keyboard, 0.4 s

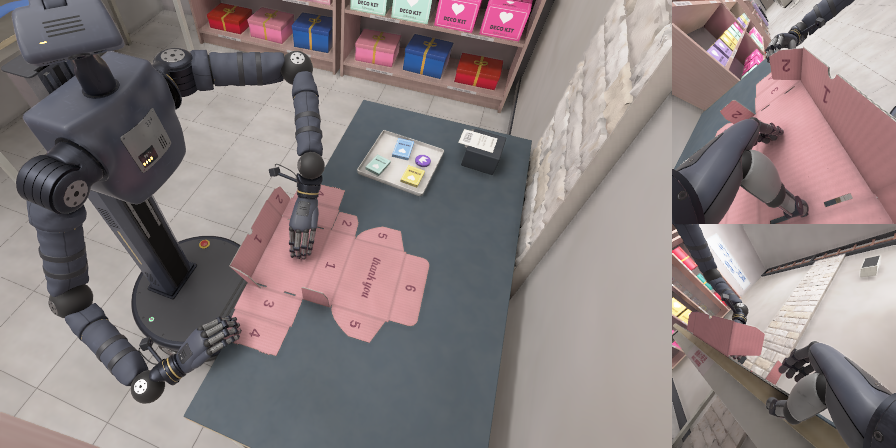R -257 978 405, 75 41 51, 34 -91 22, 40, tips 19 19 125, 21 75 126, 4 74 126, -13 75 122, -28 77 109. L -96 972 682, 0 100 -3, 21 3 98, 96, tips 15 12 122, 21 -106 124, 4 -106 125, -13 -107 122, -28 -104 102. Base. Camera 987, 1 80 60, 100 -1 0

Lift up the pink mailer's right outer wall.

R> d1 r16 w1 x1 thumb -4 0 -1 L> x9 thumb 1 1 0
